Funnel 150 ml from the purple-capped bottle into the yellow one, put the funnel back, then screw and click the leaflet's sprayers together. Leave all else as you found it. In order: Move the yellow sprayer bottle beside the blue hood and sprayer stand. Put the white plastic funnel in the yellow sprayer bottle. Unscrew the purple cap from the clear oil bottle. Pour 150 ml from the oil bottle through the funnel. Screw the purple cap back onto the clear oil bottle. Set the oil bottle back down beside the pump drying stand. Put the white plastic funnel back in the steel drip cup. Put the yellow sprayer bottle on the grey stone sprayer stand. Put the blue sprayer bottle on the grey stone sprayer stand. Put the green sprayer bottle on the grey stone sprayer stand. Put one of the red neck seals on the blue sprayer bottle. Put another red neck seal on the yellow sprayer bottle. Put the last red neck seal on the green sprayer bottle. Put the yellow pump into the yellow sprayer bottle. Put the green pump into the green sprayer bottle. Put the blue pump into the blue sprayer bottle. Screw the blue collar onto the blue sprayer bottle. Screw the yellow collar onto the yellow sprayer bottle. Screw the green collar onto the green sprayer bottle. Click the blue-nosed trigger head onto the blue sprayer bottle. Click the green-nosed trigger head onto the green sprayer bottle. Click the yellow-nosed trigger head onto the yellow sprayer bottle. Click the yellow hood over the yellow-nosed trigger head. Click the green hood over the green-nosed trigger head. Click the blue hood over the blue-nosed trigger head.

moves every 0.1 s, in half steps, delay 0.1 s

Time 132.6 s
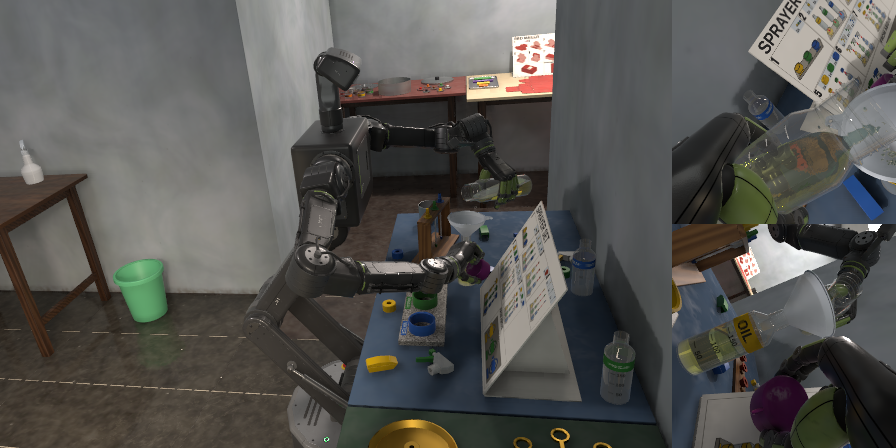C524 R570680567566568532518444581047t515516624i524577626m507578625r490543556l478542551e471634504 L593654612491599494440499580025t515486623i523440627m506452624r488443620l473426609e576634706

hold
hold
hold
hold
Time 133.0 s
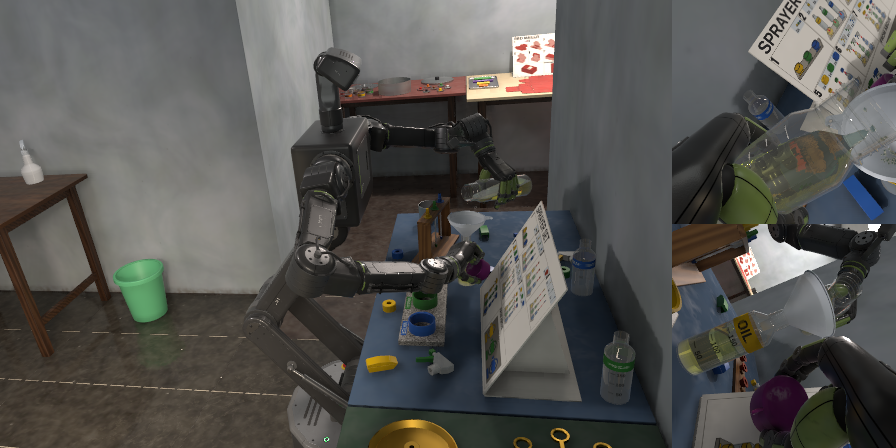C524 R570680567566568532518444581047t515516624i524577626m507578625r490543556l478542551e471634504 L593654612491599494440499580025t515486623i523440627m506452624r488443620l473426609e576634706

hold
hold
hold
hold
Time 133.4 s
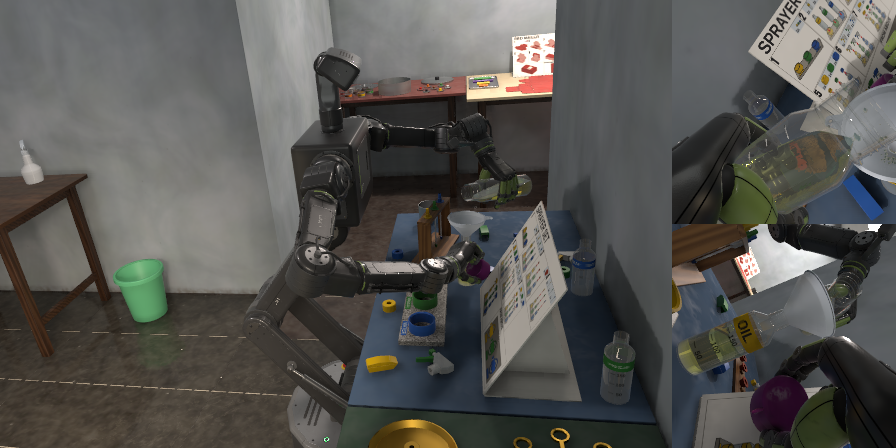C524 R570680567566568532518444581047t515516624i524577626m507578625r490543556l478542551e471634504 L593654612491599494440499580025t515486623i523440627m506452624r488443620l473426609e576634706

hold
hold
Rt505541487
hold
